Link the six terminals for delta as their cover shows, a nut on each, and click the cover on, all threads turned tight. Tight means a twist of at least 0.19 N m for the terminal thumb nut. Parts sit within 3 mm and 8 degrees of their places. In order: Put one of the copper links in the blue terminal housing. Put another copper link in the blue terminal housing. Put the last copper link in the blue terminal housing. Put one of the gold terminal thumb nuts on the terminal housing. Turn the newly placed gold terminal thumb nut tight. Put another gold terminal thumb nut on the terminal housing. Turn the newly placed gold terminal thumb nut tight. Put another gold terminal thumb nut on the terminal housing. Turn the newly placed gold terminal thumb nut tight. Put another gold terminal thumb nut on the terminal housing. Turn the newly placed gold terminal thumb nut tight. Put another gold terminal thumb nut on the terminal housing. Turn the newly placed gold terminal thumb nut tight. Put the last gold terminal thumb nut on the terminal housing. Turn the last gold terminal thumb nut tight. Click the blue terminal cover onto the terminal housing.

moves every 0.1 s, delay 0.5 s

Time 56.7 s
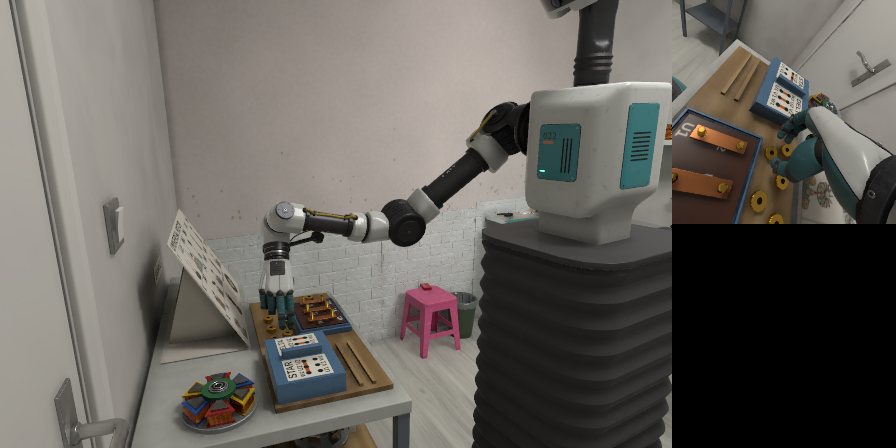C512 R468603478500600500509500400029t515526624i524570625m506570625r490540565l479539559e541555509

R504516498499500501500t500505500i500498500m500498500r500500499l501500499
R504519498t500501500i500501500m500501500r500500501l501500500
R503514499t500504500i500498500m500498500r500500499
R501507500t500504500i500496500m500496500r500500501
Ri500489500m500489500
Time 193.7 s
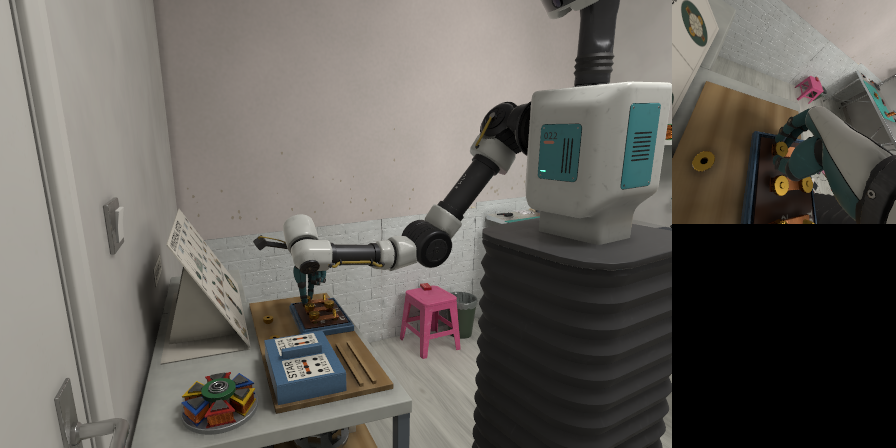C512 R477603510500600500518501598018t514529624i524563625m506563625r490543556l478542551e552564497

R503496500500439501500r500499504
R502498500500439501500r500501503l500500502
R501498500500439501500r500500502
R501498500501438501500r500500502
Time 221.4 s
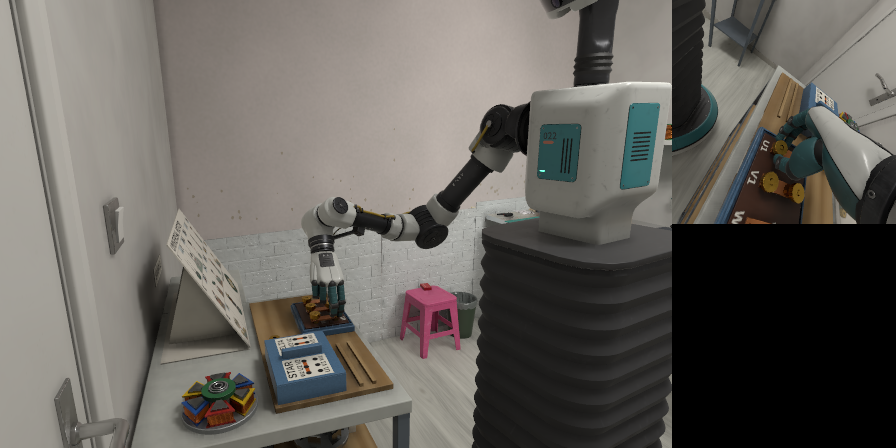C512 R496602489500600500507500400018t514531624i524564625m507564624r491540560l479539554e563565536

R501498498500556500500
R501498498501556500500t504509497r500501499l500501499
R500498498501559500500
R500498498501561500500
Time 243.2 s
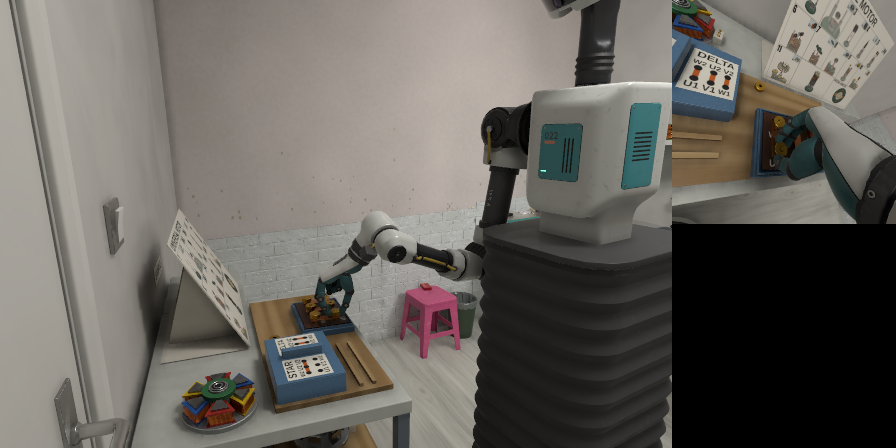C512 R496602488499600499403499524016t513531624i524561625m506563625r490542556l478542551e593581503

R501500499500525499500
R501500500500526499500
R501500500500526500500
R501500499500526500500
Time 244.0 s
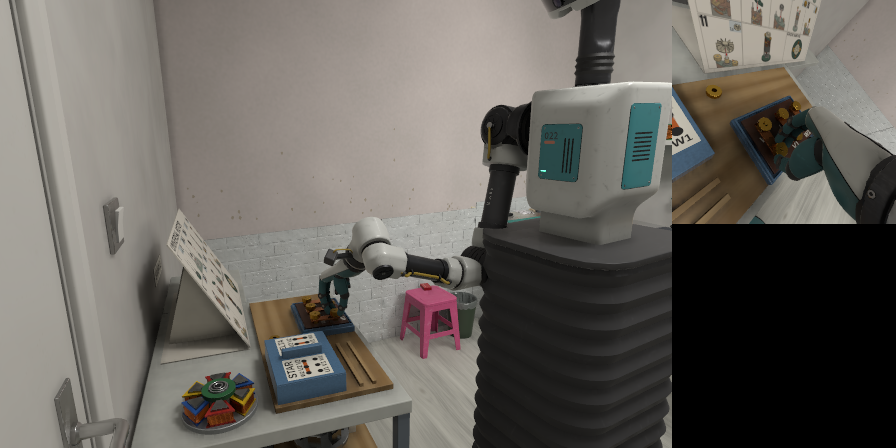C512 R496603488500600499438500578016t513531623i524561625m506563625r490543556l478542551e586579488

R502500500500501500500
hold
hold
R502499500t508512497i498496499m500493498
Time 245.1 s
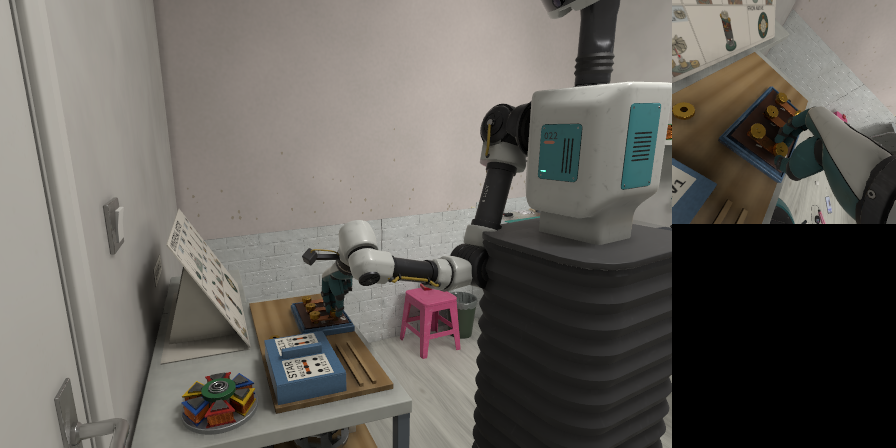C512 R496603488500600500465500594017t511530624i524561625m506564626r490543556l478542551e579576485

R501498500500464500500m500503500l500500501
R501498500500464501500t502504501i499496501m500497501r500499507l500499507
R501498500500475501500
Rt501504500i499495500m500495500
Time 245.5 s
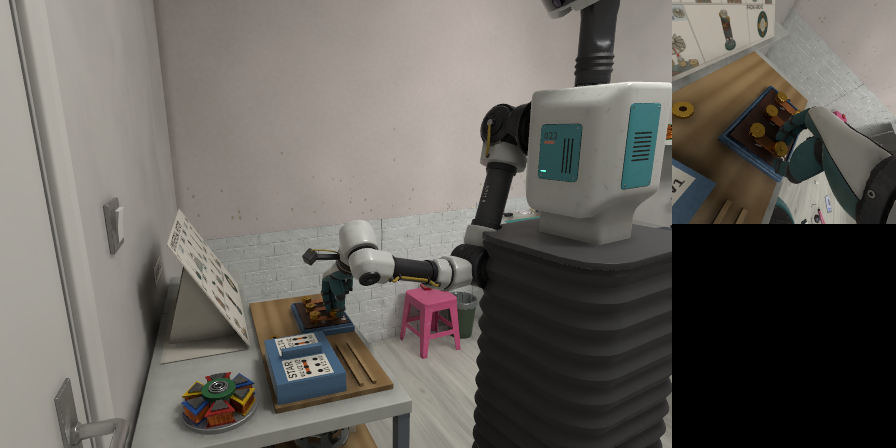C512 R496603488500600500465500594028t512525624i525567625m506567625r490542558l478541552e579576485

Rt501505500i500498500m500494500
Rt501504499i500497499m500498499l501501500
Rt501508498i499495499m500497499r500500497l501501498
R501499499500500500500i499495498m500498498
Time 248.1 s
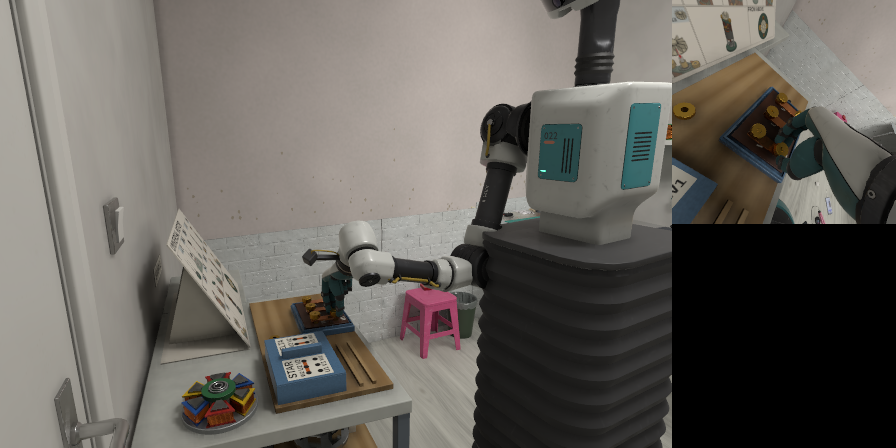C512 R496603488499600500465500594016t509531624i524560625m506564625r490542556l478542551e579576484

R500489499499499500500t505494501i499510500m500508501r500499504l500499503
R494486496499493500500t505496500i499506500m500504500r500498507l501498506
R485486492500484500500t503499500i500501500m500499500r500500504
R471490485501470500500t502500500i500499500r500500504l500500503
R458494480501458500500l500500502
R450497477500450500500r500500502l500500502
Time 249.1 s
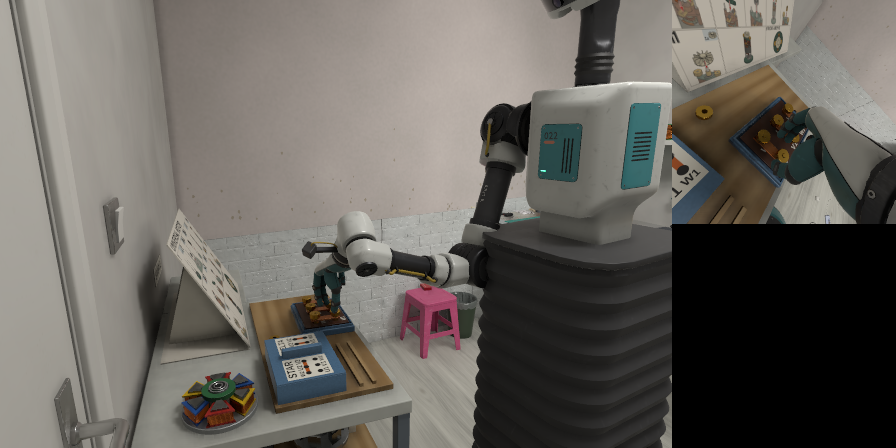C512 R490598485500600500448500585035t514522624i524572625m506572625r490541563l479540557e577575484

R481515490499479501500
R494513496499491501500
R499505498
hold
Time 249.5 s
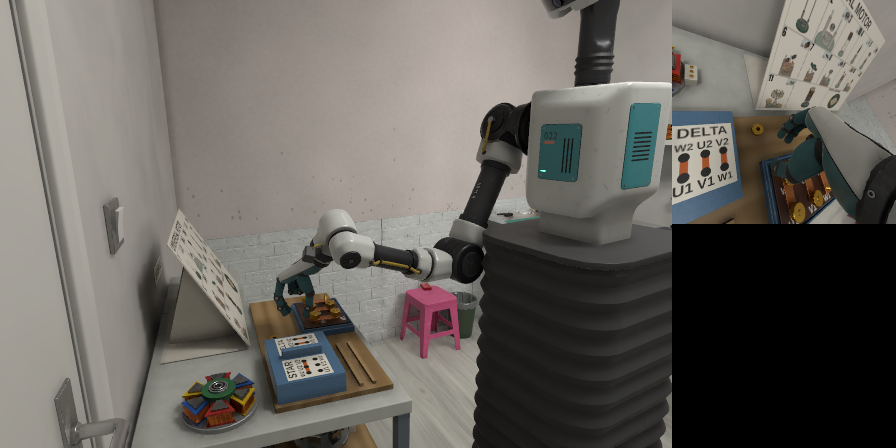C512 R471598476501600500406501534034t515522624i524572625m506571625r490541565l479540559e568573488

hold
R501509500
R501519500
R502522500
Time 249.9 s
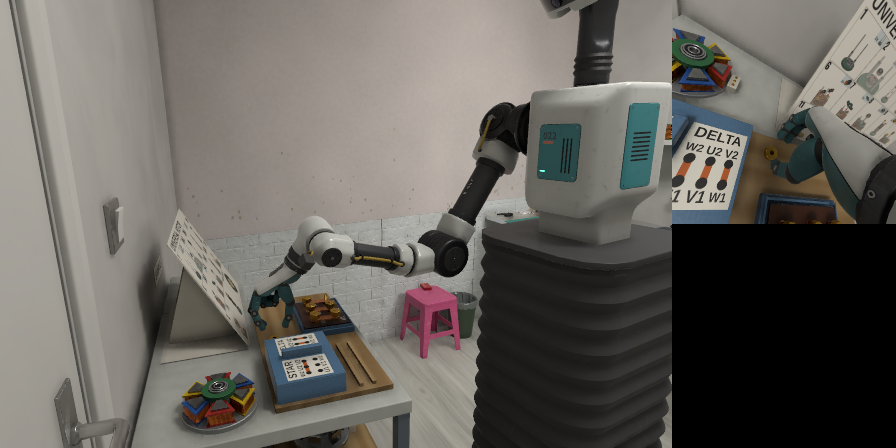C512 R461602472501600500400501500034t515522624i524572625m506571625r490540566l479540559e561570491

R502516499t500505500i500495500m500494500
Rt500501500i500498500m500499500
R501501499t501506499i500498499m500497499r500500499l500500499
Rt500504500i500495500m500495500r499500500l500499500
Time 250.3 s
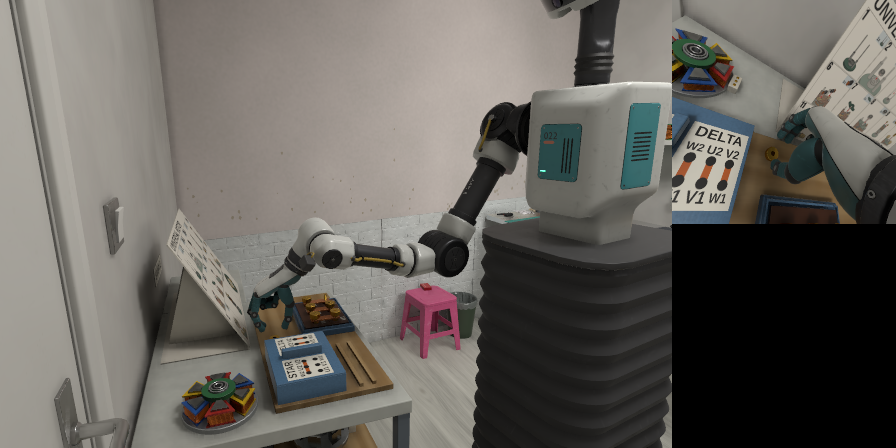C512 R461603472500600499400500500034t515522624i524572625m506571625r490540566l479540559e561570492

Rt500503500i500496500m500496500
Rt500502501m500496501r500500501
Rt500503500i500496500m500496500
Rt500501500
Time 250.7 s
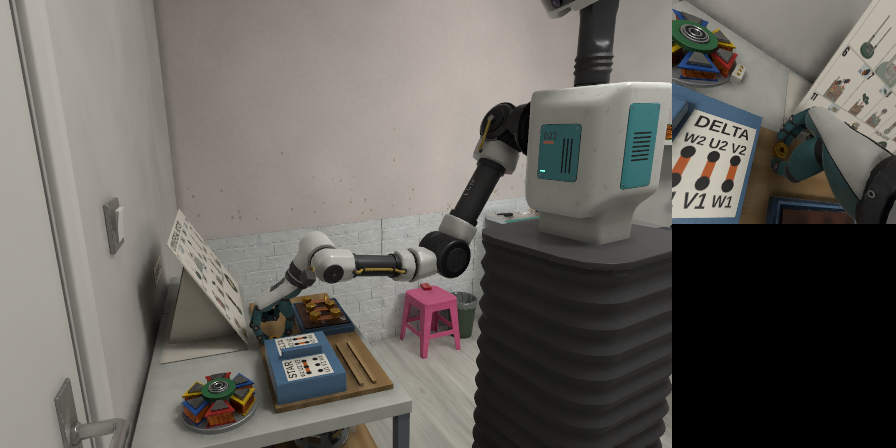C512 R461611472500600499400500500028t515525624i524569625m506568625r490540566l479540559e563571492

Ri500498500m500499499
R501495499t500505499m500497499r500500499
R501490499t501510497i499499499m500496498r500500497l501501498
R502480500t501513497i499497499m500494498
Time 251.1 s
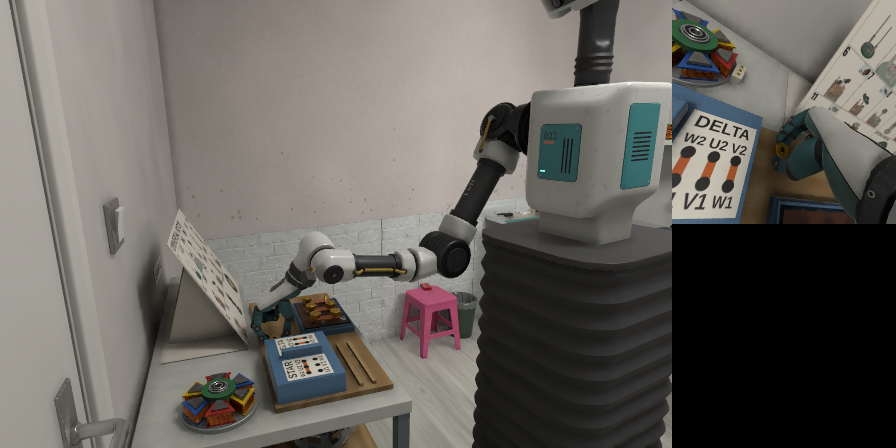C512 R461611472500600499400500500022t515528624i524565625m506565626r490540566l478539559e563571492

R503472502500497500500t501511497r500500497l501501497
R508464510500486500500t500507499i500497499r500500497
R514463518500473500500t500506499r500500497l500500498
R520472527501461500500t500507498r500500497l500500498
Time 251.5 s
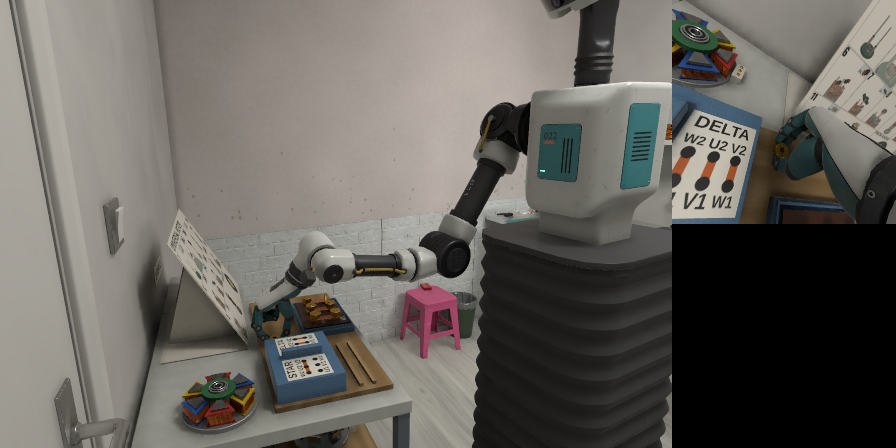C512 R461610472500600499400500500019t515529624i524563625m506564626r490540566l478539559e563571492

R523484531500454500500t500510497r500500497l500500498
R525494533500451500500t500511497m499494498l500501498
R525497533500450500500i499497499r500501498l500501498
R526498533500449500500m500493497r500501498l500501498
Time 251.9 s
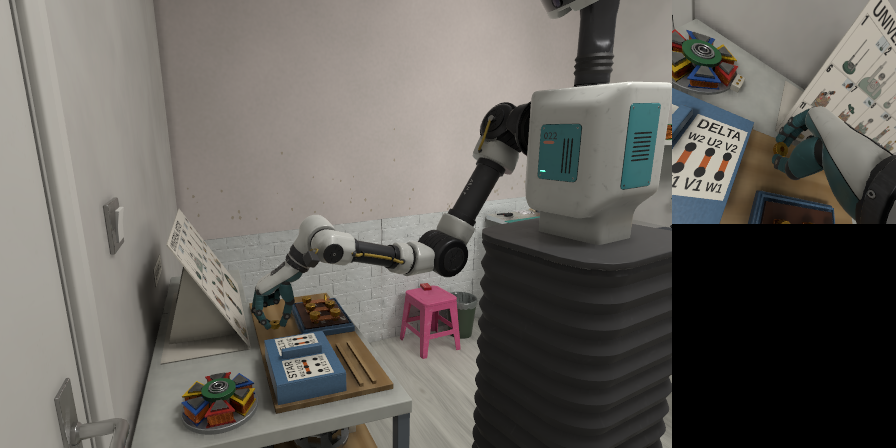C512 R462600474500600499401500489018t516530624i523562625m507564626r490540562l479540556e562571494

R526498534499447500500l500501498
R527498535499447499500
R527498537499446499500r499501499
R526498536500446499500
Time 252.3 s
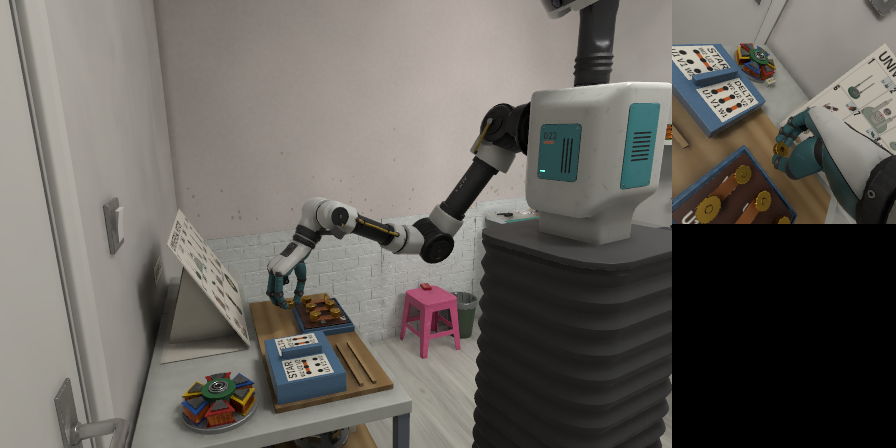C512 R470595486500600500424500435018t515530624i524562625m506563626r490540559l479540553e561570519

R525498535500448500500
R521501528499457500500r500502499
R516506521499468499500
R510507512500481499500
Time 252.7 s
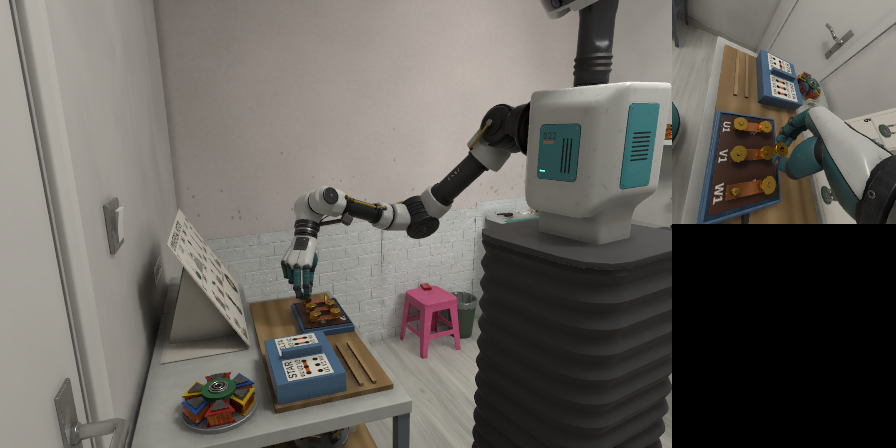C512 R480595499499600500482500402018t515530624i523562625m507563626r491541557l478541551e558559542

R505504505
Rt499508498m499494498
Rt499507498i500498500m499495498
hold
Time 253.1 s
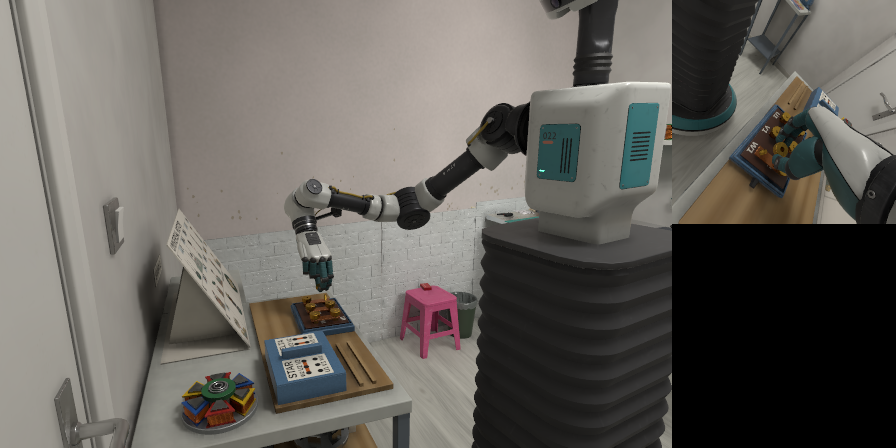C512 R488595511499600499543500410018t515530624i523562625m507563626r490543556l478542551e553553544

Rm500495498
R502500499
R503503499
R503504499
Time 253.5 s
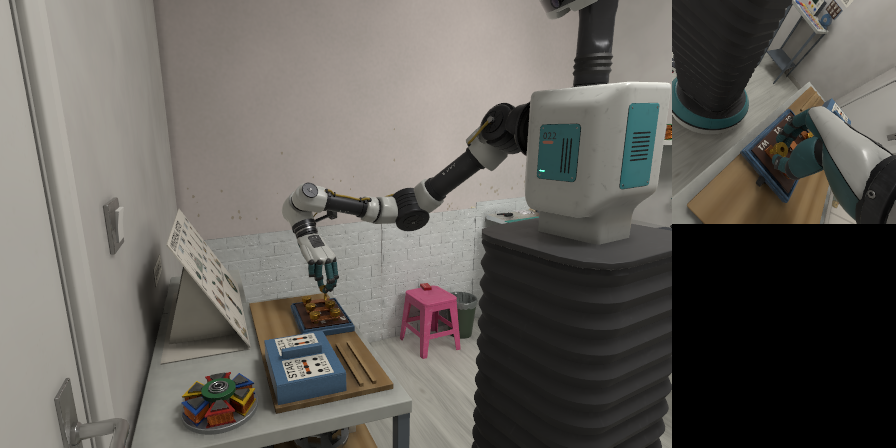C512 R490597513500600499554500416018t515530624i523562625m506563626r490543556l478542551e552553542

R502503499
R501502499
R501502499
hold
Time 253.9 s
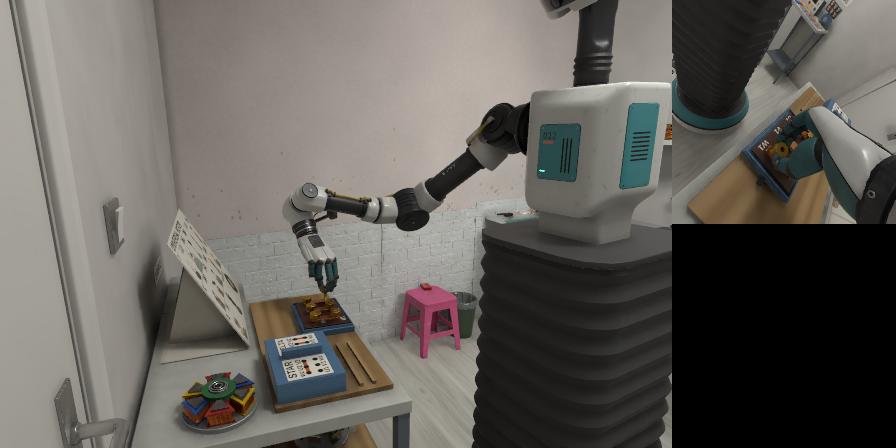C512 R490597513500600499553500415018t515530624i523562625m506563626r490543556l478542551e552553542

R501500500
hold
hold
hold
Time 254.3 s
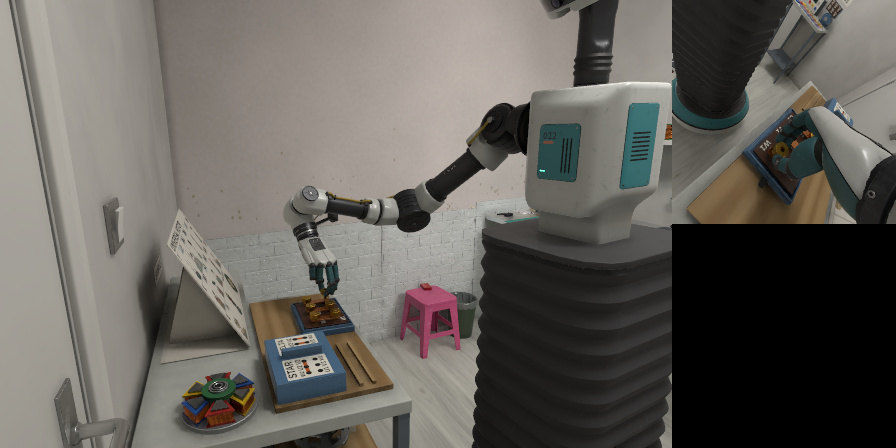C512 R490599513500600499553500415018t515530624i523563625m506564626r490543556l478542551e552554542

R501501500
R501503500
R501505499
R501504499500503500500
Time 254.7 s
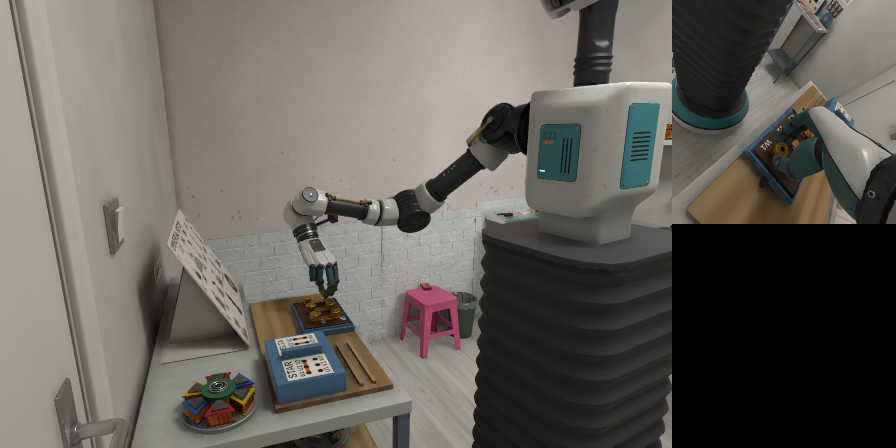C512 R490600513500600499553500415018t515530624i523563625m506564626r490543556l478542551e552554541

R501503499500522500500
R501500500501542500500
R502500500500555500500t501508498i500497499m500493498
R502500500500556500500t501508498i499496498m500492497
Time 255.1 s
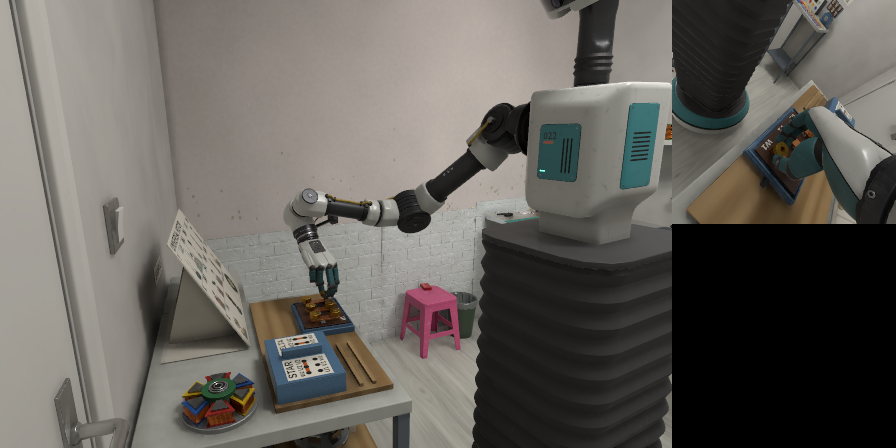C512 R490601513500600499553500415018t514530624i523563625m506564626r490543556l478542551e553554541

R502500499499553500500t502509498
R501500499500548500500
R501500499499543501500i499495499
R501500498499542501500t501508498
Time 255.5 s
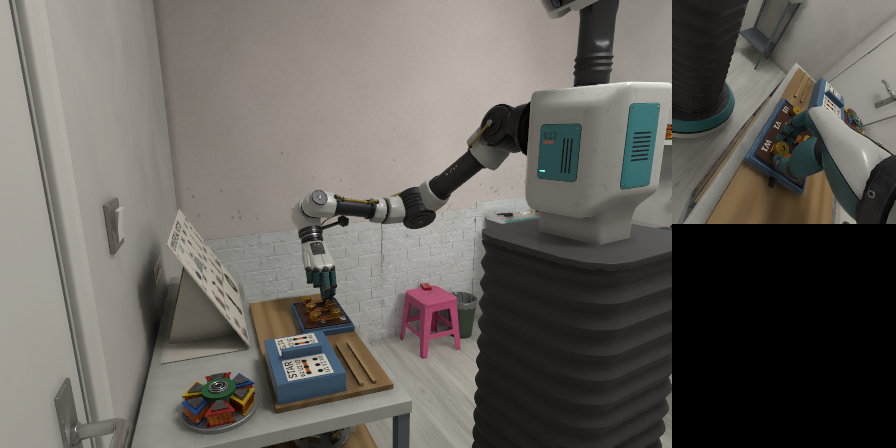C512 R490602513500600501521501402018t514531624i524563625m506564626r490543556l478542551e558553548

R502500498499542501500
R501500498500544500500
R501500498500548500500
R500500498500552500500
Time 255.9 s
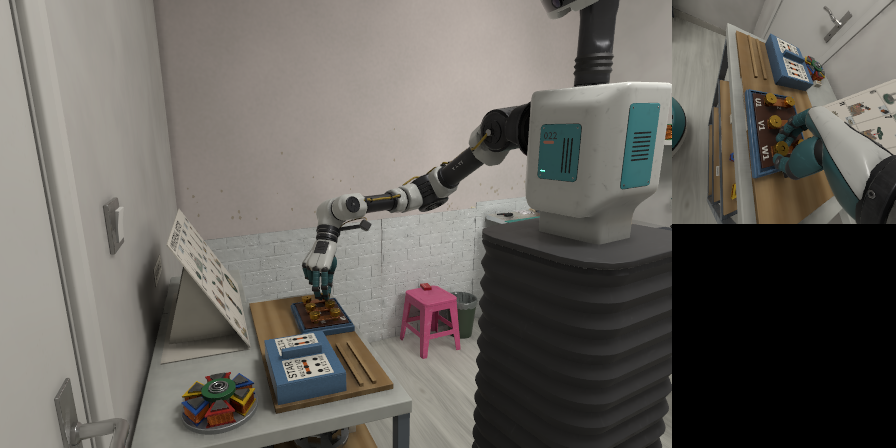C512 R491602513500600500456501410017t515531624i524563625m506564625r490543556l478542551e571545566

R500500498500557500500
R500500499500561500500
R500500499500563500500
R499500499501563499500
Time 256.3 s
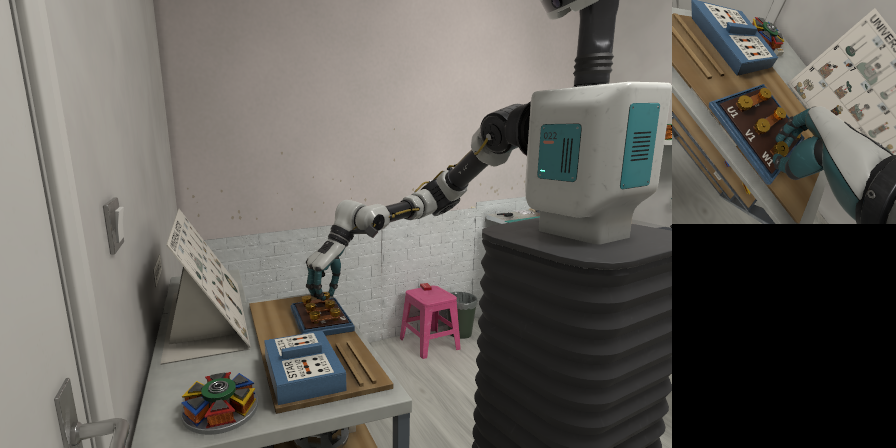C512 R491602513500600500415500447017t515531624i524563625m506564625r490543556l478542551e579549567

R499500499501564499500
R500500499501564499500
R500500499500564499500
R500500500500562499500i500497499m500495498
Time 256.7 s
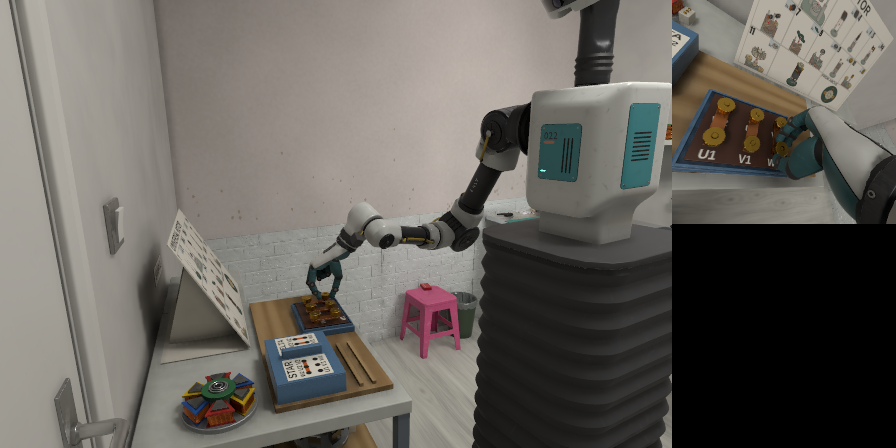C512 R490602512499600499402500519017t515531624i524563625m506563625r490543556l478542551e587570544

R500500500501544500500t500504499i500499499m500498499
R501499499501522500500t501499500i500501500m500501500
Rt501497500i500503500m500502500
R501499499500500500500t501495500i500505501m500504500
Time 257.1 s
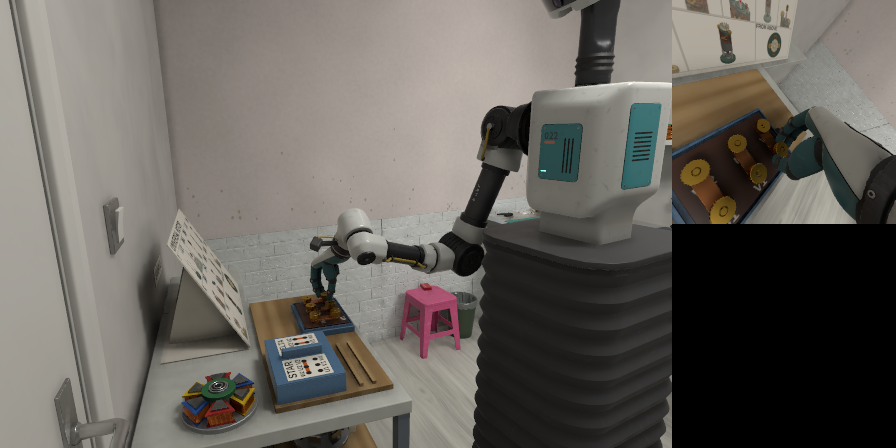C512 R490602512500600499448501586017t515530624i523562625m506563625r490543556l478542551e579578515

R501498499500482500500t501493500i500508501m500508500r500498504l500499503
R501497499500460500500t500495500
R503496500501443500500t500498500m500504500r500498507l501498506
R503496501501438501500r500500504
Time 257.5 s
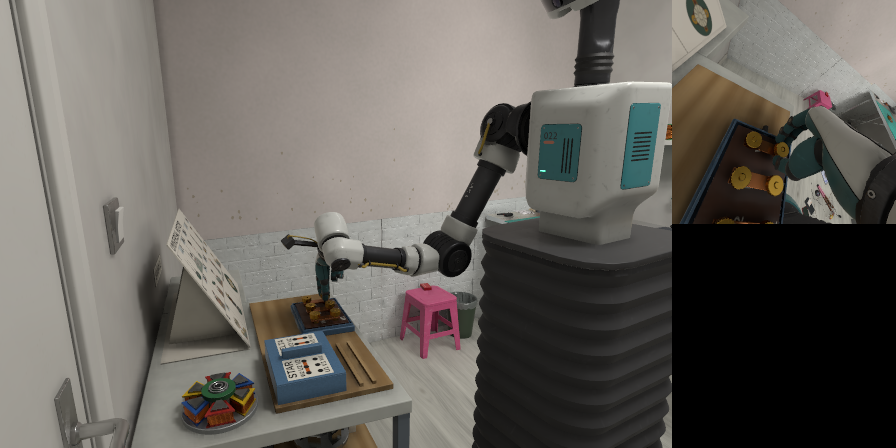C512 R490602512499600500495500600020t514528624i524562624m506564625r490543556l478542551e567574504

R503497501500437501500r500500504l500500503
R502498500500438501500r500500502l500500502
R501498499500437500500r500500502l500500502
R501498498500437500500
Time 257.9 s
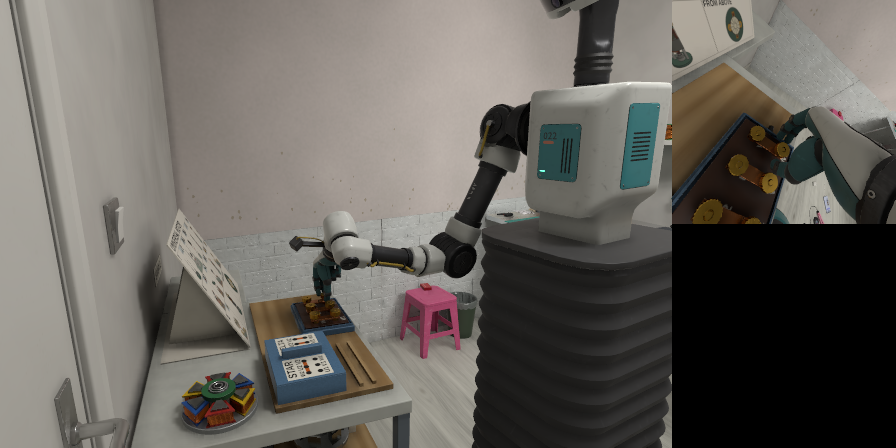C512 R490602512500600499464501593034t515522624i524570625m506572625r490541559l478541554e572576507

R501498498499440500500r500499501
R501498498499444500500r500499501
R501498499499448500500
R500498499499454500500
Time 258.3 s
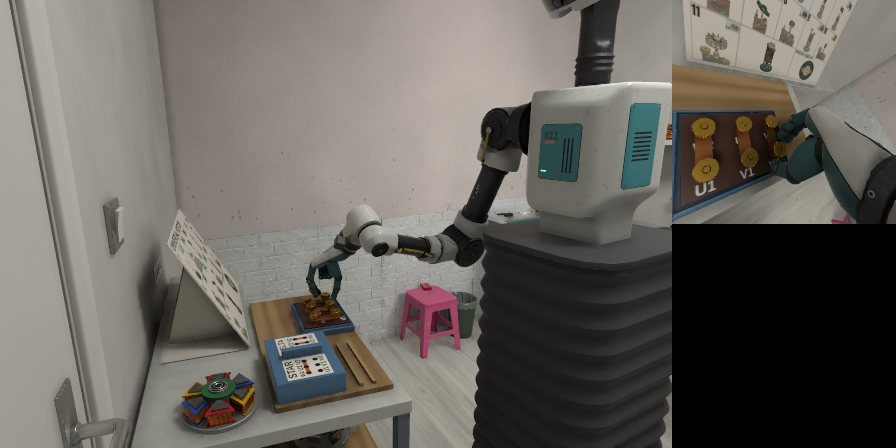C512 R490602513500600500407500536034t515522624i524571625m506572625r490541564l478540558e585576529

R499498500499458500500
R499498500499460499500
R499498500500460499500
R499498499500459500500t500502500i500498500m500497500
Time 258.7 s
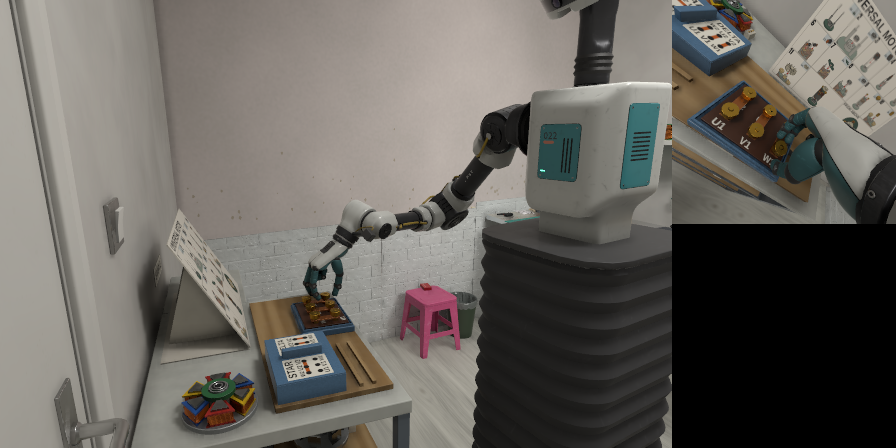C512 R491602513500600501409500459034t515522624i524571625m506572625r490540566l478539559e584558560

R499498499500454500500t500504500m500498500
R500499499500449500500t500503500i500497500m500497500
R500499498500444500500t500509500i500495500m500495500
R500500498500442500500t500503500i500495500
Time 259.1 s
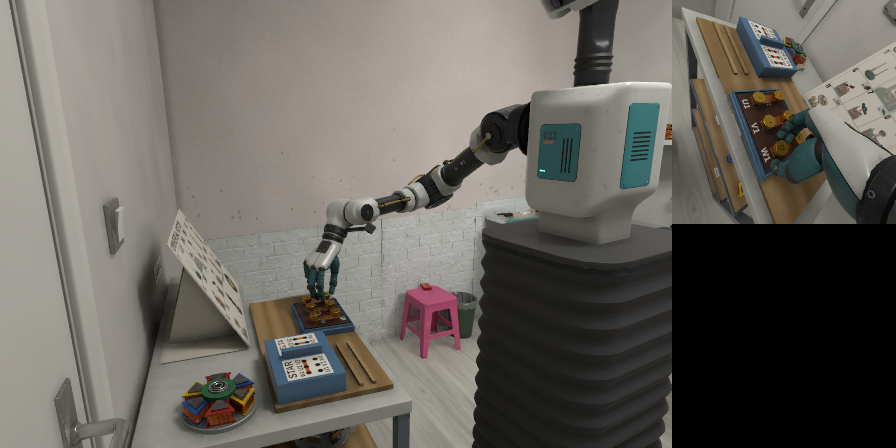C512 R491602513500600500445500417034t515522624i524571625m506572625r490540566l478539559e575544569

R500499498500452499500t500503500i500495500m500495500
R501498498500473499500t500503500i500499500m500501500
R502498500501491499500t500502500i500498500m500499500
Rt500506498i499497499m500498499r500500499l501500499
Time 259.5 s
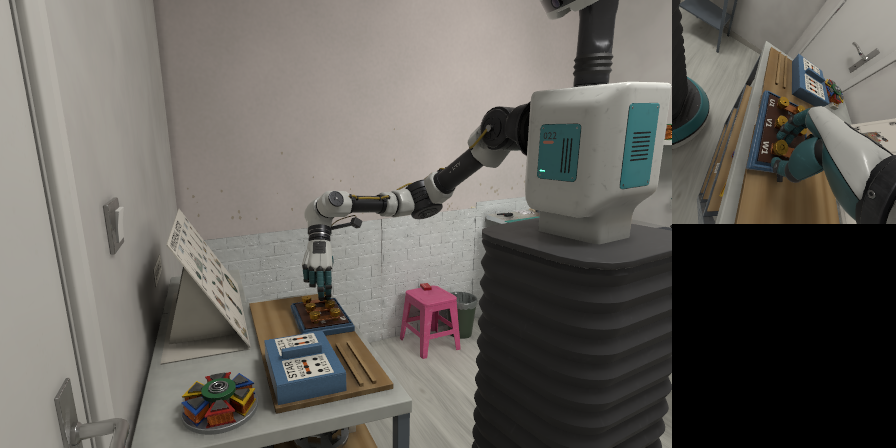C512 R490602513499600500504500400028t515526624i524568625m506569625r490540566l478539559e565549559

R502499501501500500500t501509497i499495498m500495498r500500497l501500497
hold
R501498499501504500500t502509498i500494499m500495499r500500497
R501498500501522500500r500500497l500500498
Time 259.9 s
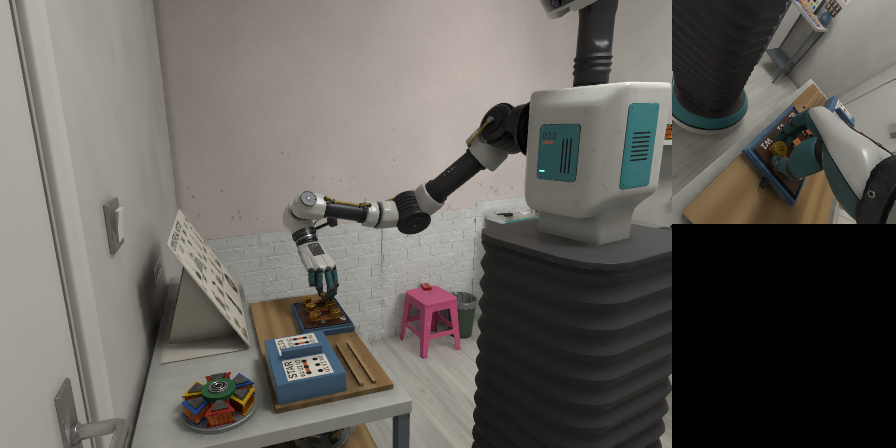C512 R490602512500600499553499415021t515529625i524565626m506566625r490540566l478539559e552555540

R502498500500543501500l500500498
R502498501500555501500t501510497r500500497l500501498
R503499501499556500500i498494498r500500497l501501498
R502499500499552500500m499495498l500501498
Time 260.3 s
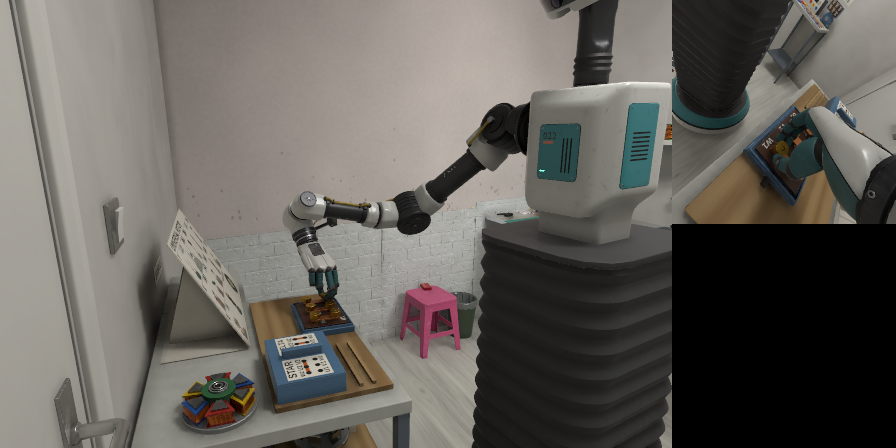C512 R490602513500600499554499416018t515531624i524564625m506564625r490540563l479539557e552555540

R502499499499547500500t502509498r500501498l500501498
R501499498500543501500i499493498m500494497l500501498
R501499498500542501500
R501498498500542501500r499501499l500501499
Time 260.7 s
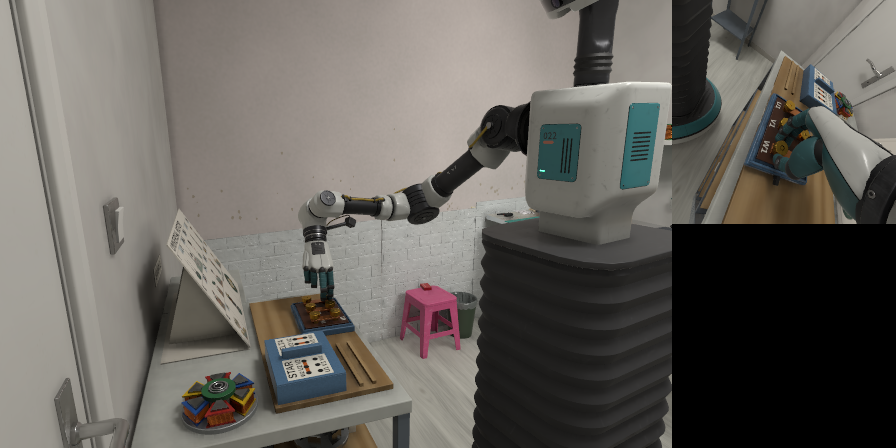C512 R490602513500600501502501400018t515531624i524564626m507564625r490540560l479540554e562552554

R501498498500543500500
R501499498500547500500
R501499498500552500500r500502499
R501498498500557501500
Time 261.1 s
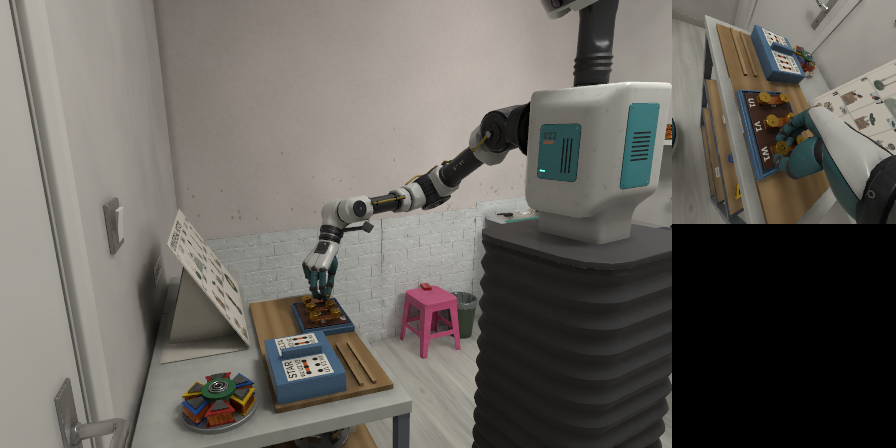C512 R490602513500600500444500417018t515531624i524564626m506564625r491541557l479541552e573544567

R500498498501561501500
R500499498501563500500
R500499498501564499500
R500499498500563499500
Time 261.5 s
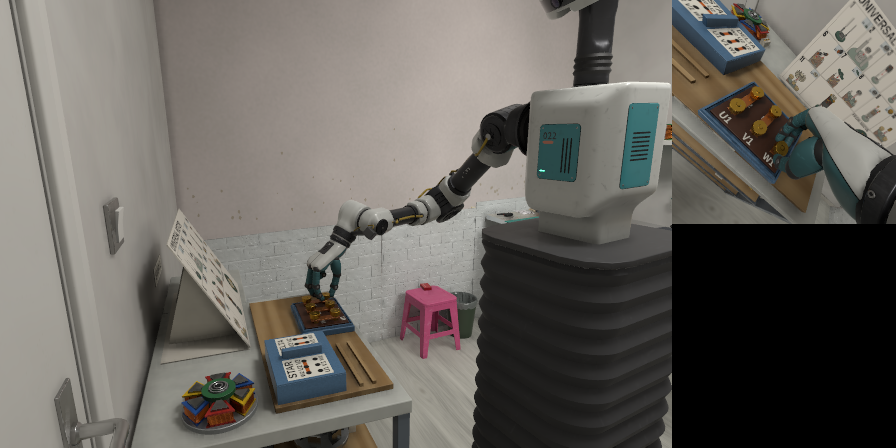C512 R491602513501600499408500462018t514531624i524564626m507564625r490542557l478542551e582553564

R500499499501563499500
R500499499501564499500t503510497m499495499
R500498499501562499500t502509497i499495498m499496499
R500498499501545500500t501504499i500498500m500499500
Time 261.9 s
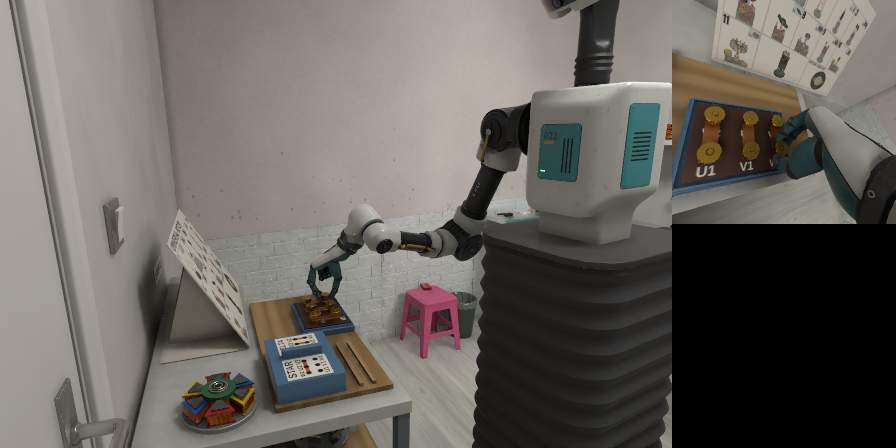C512 R491602513500600499408500539018t515531624i524564626m507564625r490543556l478542551e587574536

R500498499501522500500t499500500i500501500m501501500
R501498499t500497500i500503500m501503500
Rt501496500i500505500m500505500
R501497499500482500500t501493500i500508500m500508500r500498504l501498502
